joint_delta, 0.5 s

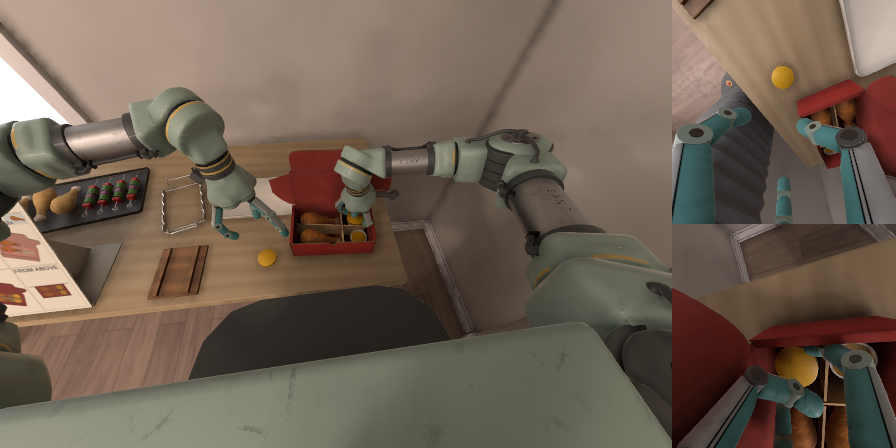R joints 77 27 -98 101 -149 103 90, 511 -138 57, 19 -16 -97, -70 68 -24, 53, tips 0 29 101, 29 17 147, -37 20 146. L joints 90 40 -91 115 -114 100 42, 419 135 189, -11 -14 -99, 99 -4 -10, 88, tips 0 25 147, 44 -25 147, -70 -41 146. Torso joints 455. Base. Head -8 56. Camera 97 -9 628, 55 -7 -83, -13 -99 0

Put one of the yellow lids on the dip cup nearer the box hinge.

R499501500501499499500505t500500501i503502500m497502500 L500500500500500500500501t500500500i501501500m500500500 B500500500 E501500
